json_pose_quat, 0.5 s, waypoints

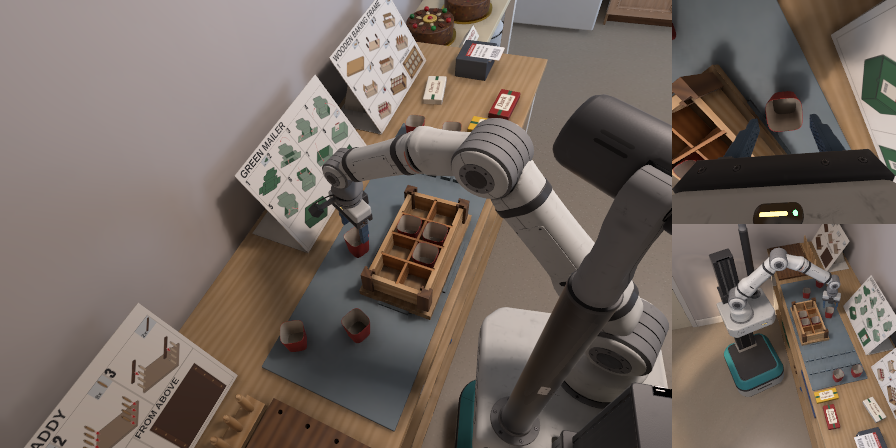R 307 545 102, 0 0 -100, 64 77 0, 69. Base. Camera -346 292 1033, 56 26 -79, 23 -96 -15
{"arm": {"position": [0.307, 0.545, 0.102], "rotation": [0.001, 0.342, 0.940, -0.001], "gripper": 0.069}, "base": [0.000, 0.000, 0.000]}

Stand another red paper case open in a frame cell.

{"arm": {"position": [0.308, 0.546, 0.094], "rotation": [-0.003, 0.342, 0.940, 0.001]}}
